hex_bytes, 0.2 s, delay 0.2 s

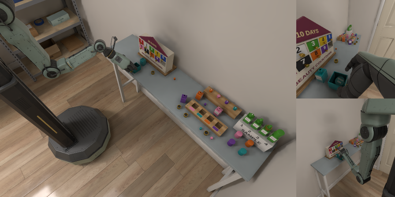R -135 945 909, 39 85 36, 68 0 -74, 38, tips 20 16 148, 20 95 150, 8 53 89, -13 49 79. Base. Camera 1008, -2 83 55, 100 2 0

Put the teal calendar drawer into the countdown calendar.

7CC801850800800800AAC800800800800800800800800800800800800800800800
